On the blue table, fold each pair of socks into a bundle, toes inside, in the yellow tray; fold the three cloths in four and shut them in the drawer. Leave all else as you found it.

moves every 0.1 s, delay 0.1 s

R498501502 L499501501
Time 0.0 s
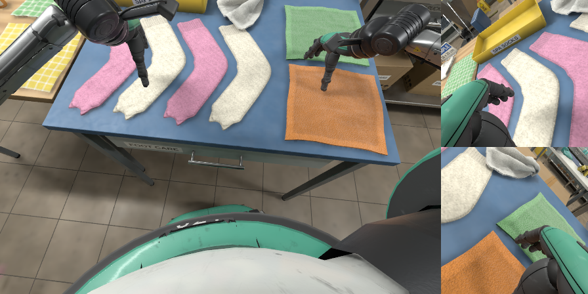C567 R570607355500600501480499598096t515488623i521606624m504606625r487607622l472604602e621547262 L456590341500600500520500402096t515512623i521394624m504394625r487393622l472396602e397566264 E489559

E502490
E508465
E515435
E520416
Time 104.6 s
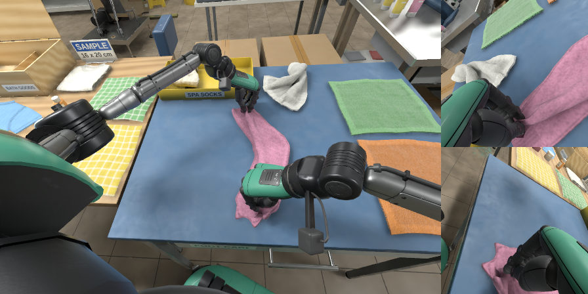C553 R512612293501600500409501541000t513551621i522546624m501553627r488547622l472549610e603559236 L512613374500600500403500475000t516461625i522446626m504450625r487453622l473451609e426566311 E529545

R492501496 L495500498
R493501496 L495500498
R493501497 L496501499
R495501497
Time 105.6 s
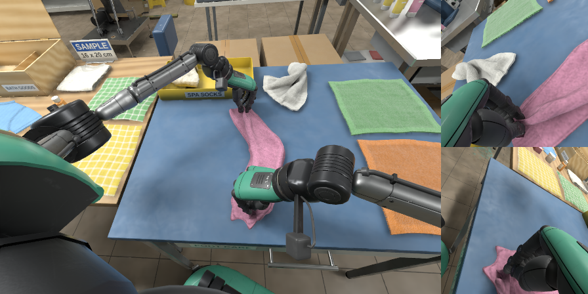C553 R509612292501600500409501541000t513551621i521546624m501553627r488547622l472549610e602560237 L511613374500600500403500475000t516461625i522446626m504449625r487453622l473451609e424566310 E529545

Rt503477503i501523502m503518499r499524502l498524501 Lt499512499i499485500m500480500r499476501l498478501
Rt503468504i500525502m502518499r500523500l501524500 Lt499523500i499482500m500476500r499474500l500476500
Rt504467504i500521502m501519500r501515499l502516499 Lt499527501i499480499m500481500r500482499l501485499
Rt500482500i499513499r501509498l502509499 Lt500514500m500491500r501492499l501491499
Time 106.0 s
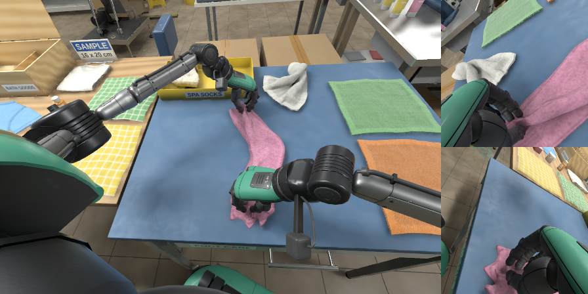C553 R509612292501600500409501541034t515523625i521571626m503573626r487572622l471576610e602560237 L511613374500600500403500475037t515479625i521428626m504426625r487426622l471426610e424566310 E529545

Rt500493500r501506499l501505499 Li500495500m500498500l501496499
hold
Ri500501500r500502500 Lt500499500i500501500r500499500
hold
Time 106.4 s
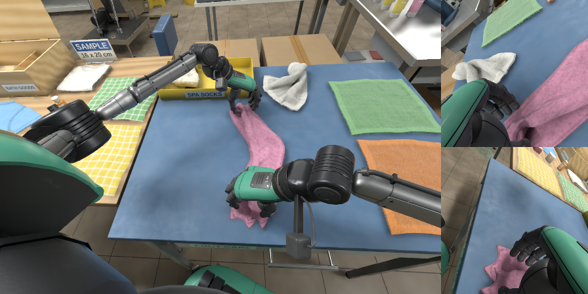C553 R509612292501600500409501541047t515516625i521578625m504578626r488578622l472580609e602560237 L511613374500600500403500475044t515482624i521424625m504424625r488423622l472422609e424566310 E529545

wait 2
R499493499 L499493498t500506500i500494500m500494500r500494500l500494500
R500485499 L499486498t500511500i500489500m500489500r500489500l500489500
R502476498e504486503 L499477499t500516500i500484500m500485500r500485500l501489499
R506471498 L499473497m500489500r500489500l501493499
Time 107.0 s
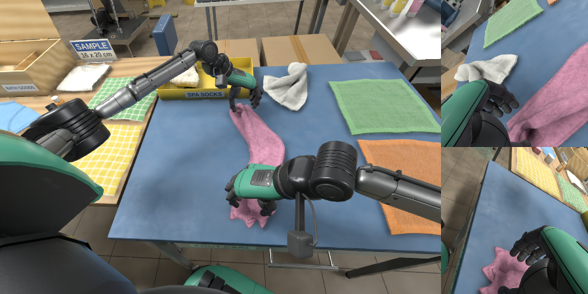C553 R509608292501600500409500541047t515516625i521578625m504578626r488578622l472580609e603557238 L511609374500600500403500475060t515490624i521416625m504415625r487415622l472412609e424564311 E529545

R517472498500502500500 L499473491500501500500
R529478498500503500500 L498478483l499497499
R538485497500504500500 L498483475500502500500l499497499e496494501
R541491497500505500500 L498488470500504500500
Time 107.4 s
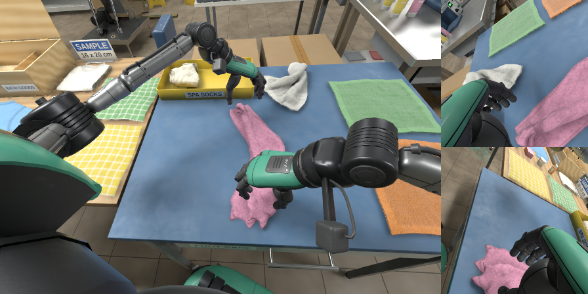C553 R518596291501600501410500544047t515516625i521578625m504578626r488578622l472580609e609551230 L510598370500600500403500476077t515499624i521407625m504407625r487407622l473407608e420561311 E529545

R542494497500505500500 L498493467500504500500
R542496497499506500500 L498496466499504500500
R542496498499506500500 L498496464499504500500
R543497498500507500500 L498497462500504500500
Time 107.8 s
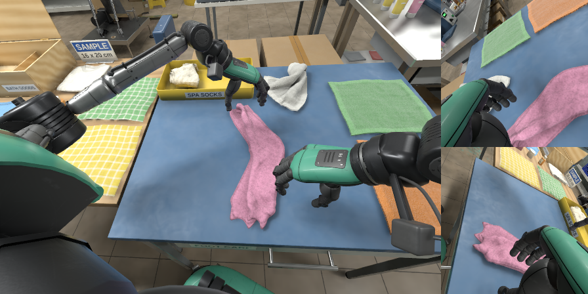C553 R537594291500600500414500551047t515516625i521578625m504578626r488578622l472580609e616548215 L510595356500600500402500482078t515500624i521407625m504407625r487407622l472405607e413560308 E529545

R542498497500507499500 L498499459500504500500
R541498497500508499500 L497500457499504500500
R539499498500509500500 L497501456499504500500
R537499499500509500500e502493485 L498502456500504500500
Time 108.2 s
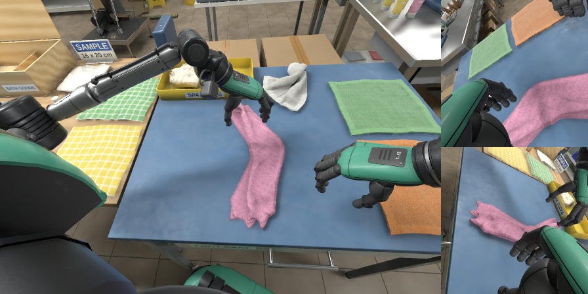C553 R555592290500600500420500560047t515516625i521578625m504578626r488578622l472580609e619545202 L510594339500600500401500488078t515500624i521407625m504407625r487407622l472405607e406558304 E529545

R534499499499509499500 L498502455500504500500
R531499499500508499500 L498502456499504500500
R526500499500507500500 L498503461499504500500
R521500499500507500500 L498503468500503500500
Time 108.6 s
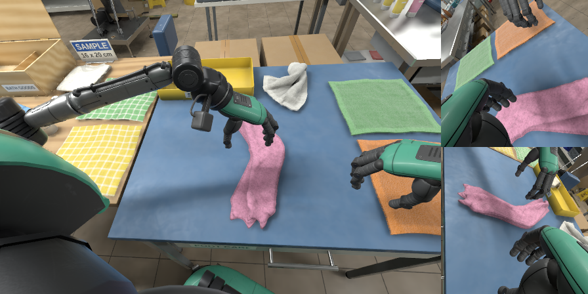C553 R569592290500600500428500570047t515516625i521578625m504578626r488578622l472580609e619542194 L509595320500600500400500494078t515500624i521407625m504407625r487407622l472405607e401556301 E529545

R514500499500505500500 L498502476500502500500
R509501499500503499500 L498502484
R505501499500502499500 L499502491
hold
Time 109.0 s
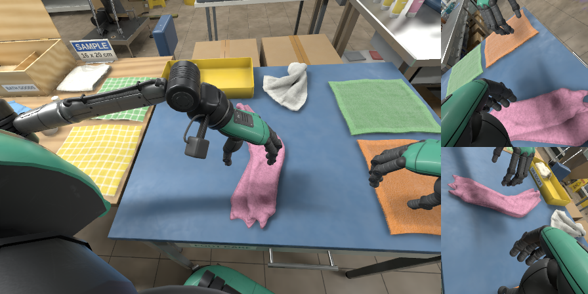C553 R575592290501600500433500574047t515516625i521578625m504578626r488578622l472580609e619541192 L509595311500600500400500497078t515500624i521407625m504407625r487407622l472405607e400555300 E529545

L499500499
hold
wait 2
R498500498 L499501500
hold
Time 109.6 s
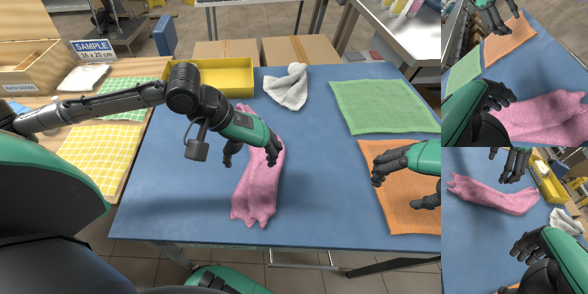C553 R575591290501600500433501575047t515516625i521578625m504578626r488578622l472580609e619541192 L509595311500600500400500497078t515500624i521407625m504407625r487407622l472405607e400555300 E529545

hold
hold
L499501495500501500500t500505500i500495500m500495500r500495500l500496498
L500502489500502500500t500507500i500493500m500493500r500493500l500495498
L500504483500502500500
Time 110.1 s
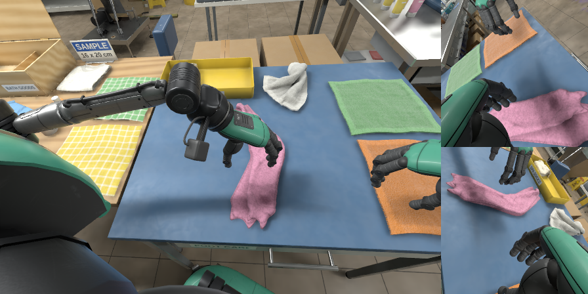C553 R575591290501600500433501575047t515516625i521578625m504578626r488578622l472580609e619541192 L509596309500600500400500498087t515504624i521402625m504403626r487402622l472402606e400555300 E529545

L501506479500502499500
L501509476500503499500e506507502
L501513474500503500500
L501516476
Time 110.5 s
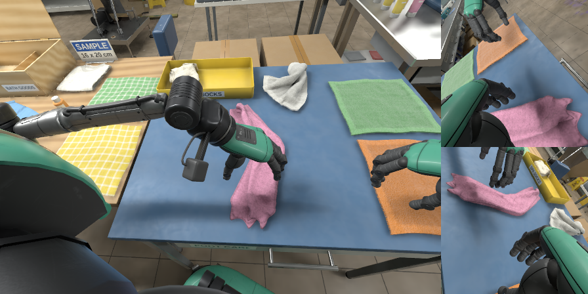C553 R575591290501600500433501575047t515516625i521578625m504578626r488578622l472580609e619541192 L510598301500600500400500501092t515507624i521400625m504400625r487400622l472400605e400557300 E529545

L500518477
L500522482
L499525486
L499524492
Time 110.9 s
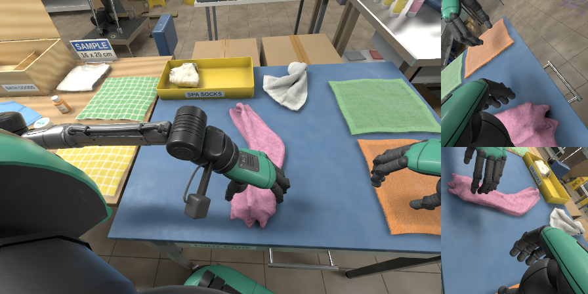C553 R575591290501600500433501575047t515516625i521578625m504578626r488578622l472580609e619541192 L510607293500600500400500502092t515507624i521400625m504400625r487400622l472400605e401561297 E529545

L499521497
L500516499
L499511499
L499506499
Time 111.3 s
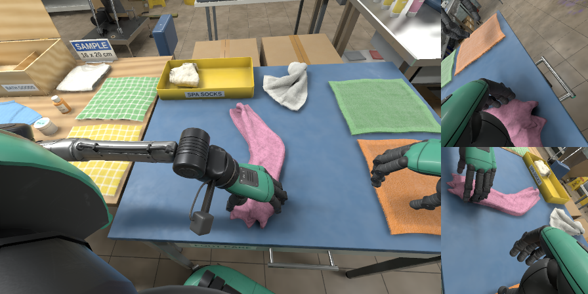C553 R575591290501600500433501575047t515516625i521578625m504578626r488578622l472580609e619541191 L510614292500600500400500502092t515507624i521400625m504400625r487400622l472400605e401563296 E529545

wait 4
L499502499m500499500
hold
hold
Lt500494500i500505500m500505500r500505500l500502501
hold
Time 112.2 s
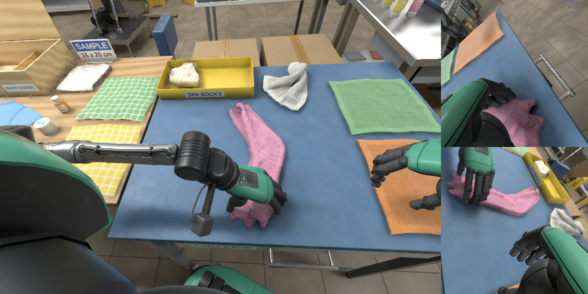C553 R575591290501600500433501575047t515516625i521578625m504578626r488578622l472580609e619541192 L510615292500600500400500502086t515504624i521403625m504402625r487403622l472401605e401563296 E529545

Lt500495500i500505500m500505500r500505500l500502501
Lt500495500i500505500m500505500r500505500l500502501
Lt500494500i500505500m500505500r500505500l500502501
Lt500494500i500505500m500505500r500505500l500503501
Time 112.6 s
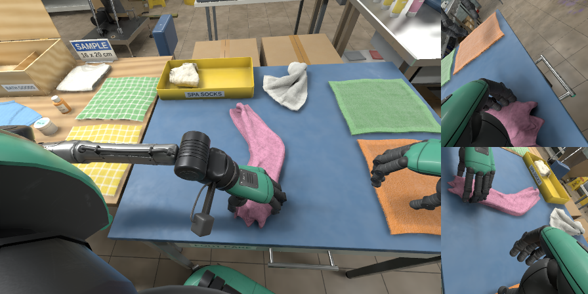C553 R575591290501600500433501575047t515516625i521578625m504578626r488578622l472580609e619541192 L510615292500600500400500502074t515497624i521409625m504407625r487409622l472404606e401563296 E529545

Lt500494500i500505500m500505500r500505500l500504502
Lt500494500i500505500m500505500r500505500l500502501
Lt500494500i500505500m500505500r500505500l500504502
Lt500495500i500505500m500505500r500505500l500505502
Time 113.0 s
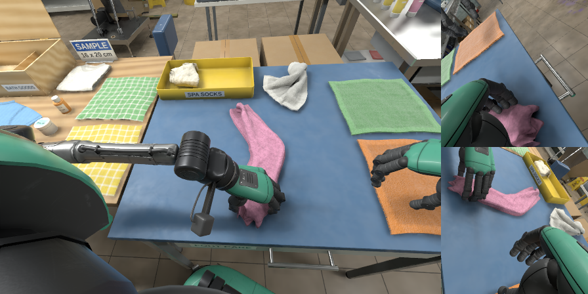C553 R575591290501600500433501575047t515516625i521578625m504578626r488578622l472580609e619541192 L510615292500600500400500502063t515492624i521415625m504413625r488415622l472408608e401563296 E529545

Lt500495500i500505500m500505500r500505500
Lt500495500i500505500m500505500r500505500l500505500
Lt500495500i500505500m500505500r500505500
Lt500495500i500505500m500505500r500505500l500503500
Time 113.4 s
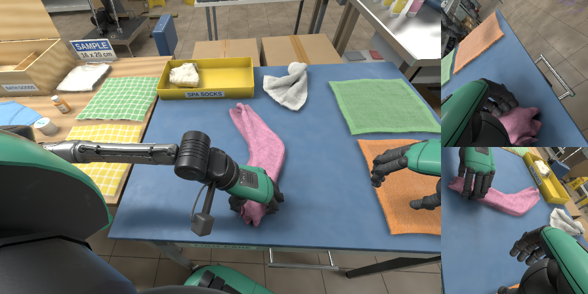C553 R575591290501600500433501575047t515516625i521578625m504578626r488578622l472580609e619541192 L510615292500600500400500502055t515489624i521420625m504418625r488420622l472414609e401563296 E529545

Lt500495500i500505500m500505500r500505500l500505500
Li500505500m500504500r500505500l500506500
Lt500495500i500505500m500504500r500505500
Li500505500m500504500r500505500l500505500
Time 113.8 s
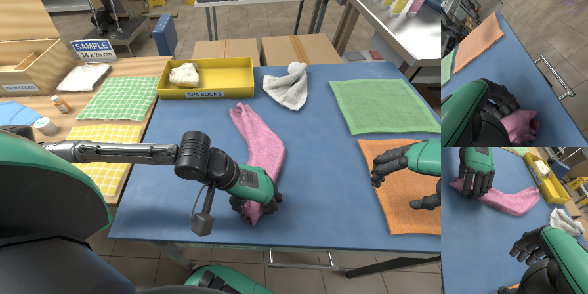C553 R575591290501600500433501575047t515516625i521578625m504578626r488578622l472580609e619541192 L510615292500600500400500502046t515485624i521425625m504424625r488426622l472420609e401563296 E529545

Lt500496500i500505500m500504500r500505500l500505500
Lt500496500i500505500m500504500r500505500l500505500
Lt500495500i500505500m500504500r500505500l500505500
Lt500495500i500505500m500504500r500506500l500505500
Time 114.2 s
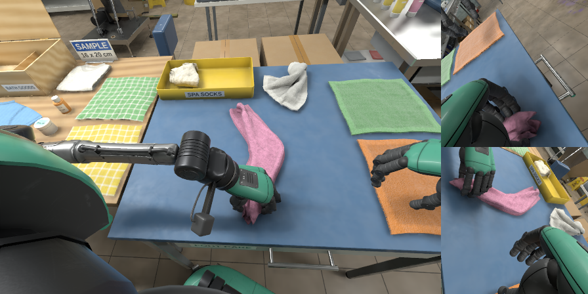C553 R575591290501600500433501575047t515516625i521578625m504578626r488578622l472580609e619541192 L510615292500600500400500502037t515482624i521430626m504429625r488432622l472427609e401563296 E529545

Lt500495500i500506500m500504500r500506500l500505500
Lt500495500i500506500m500504500r500506500l500505500
Lt500494500i500506500m500504501r500506500l500505500
Lt500494500i500506500m500504501r500506500l500505500
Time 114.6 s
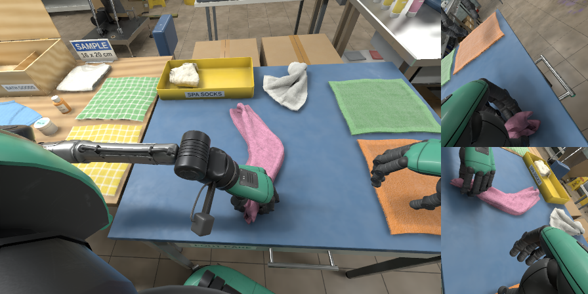C553 R575591290501600500433501575047t515516625i521578625m504578626r488578622l472580609e619541192 L510615292500600500400500502026t515477625i521437626m504434626r487440622l472434609e401563296 E529545

Lt500494500i500506500m500505500r500506499l500505500
Lt500493500i500507500m500506500r500506499l500505500
Lt500493500i500507500m500506500r500506500l500505500
Lt500492499i500508499m500506499r500505500l500505500
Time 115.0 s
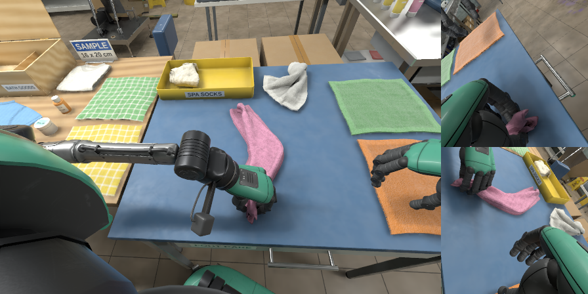C553 R575591290501600500433501575047t515516625i521578625m504578626r488578622l472580609e619541192 L510615292500600500400500502015t515472625i521444626m504441626r487446622l472440609e401563296 E529545

Lt500492500i500508499m500506500r500506500l500505500
Lt500492500i500507499m500505500r500505500l500505500
Lt500491499m500505500l500505500
Lt500491498m500506499l500505500
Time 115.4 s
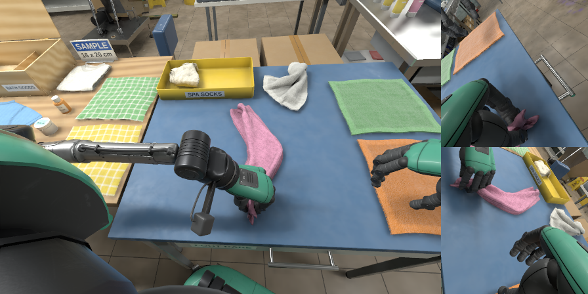C553 R575591290501600500433501575047t515516625i521578625m504578626r488578622l472580609e619541192 L510615292500600500400500502007t515470626i522450626m504446626r487452622l472446609e401563296 E529545

Lt500493498i500502499m500507499l500505500
Lt500491498i499503499m500502499
Lt502476493i498510496m500504497
Lt504462485i498517492m500508495
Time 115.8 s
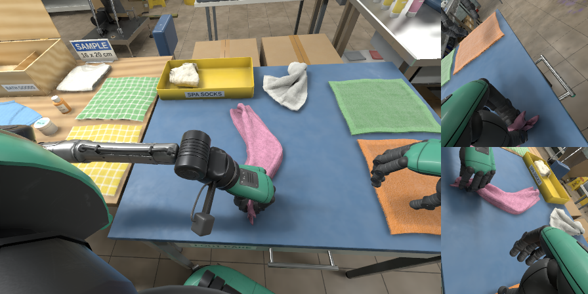C553 R575591290501600500433501575047t515516625i521578625m504578626r488578622l472580609e619541192 L510615292500600500400500502006t515470626i521450625m504448626r487452622l472451609e401563296 E529545

Lt506453477i497523488m501511493
hold
hold
hold
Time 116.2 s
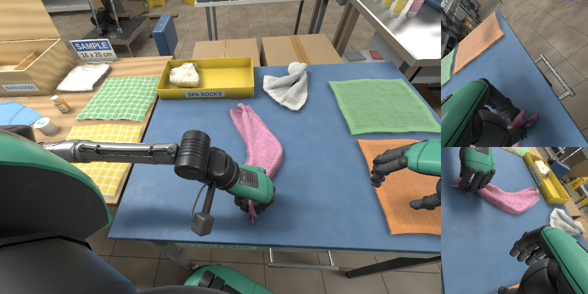C553 R575591290501600500433501575047t515516625i521578625m504578626r488578622l472580609e619541192 L510615292500600500400500502004t515467625i522449626m506448626r487452623l472451609e401563296 E529545

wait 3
L500499499
L500494500
L500487502
L500483504
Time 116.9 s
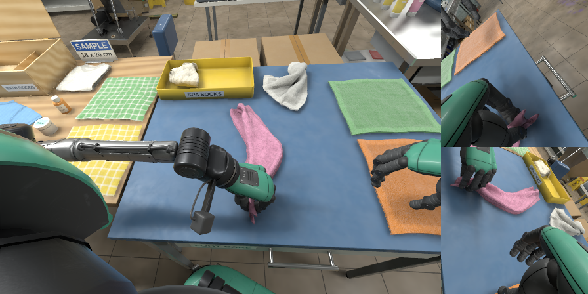C553 R575591290501600500433501575047t515516625i521578625m504578626r488578622l472580609e619541191 L510612293500600500400500502004t515467625i522449626m506447626r487451623l472451609e401562297 E529545

L501480506
L502479509
L503480513499500500500
L504482516497500500500
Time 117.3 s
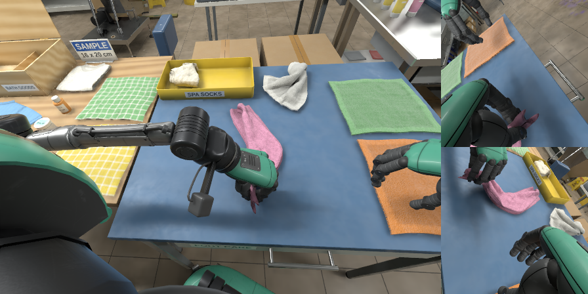C553 R575591290501600500433501575047t515516625i521578625m504578626r488578622l472580609e619541192 L511603297500600499400500502004t515467625i522449626m506447626r487451623l472451609e402560299 E529545

L505486520494500500500
L506489523491500500500
L506492524488500501500
L506494525487500501500
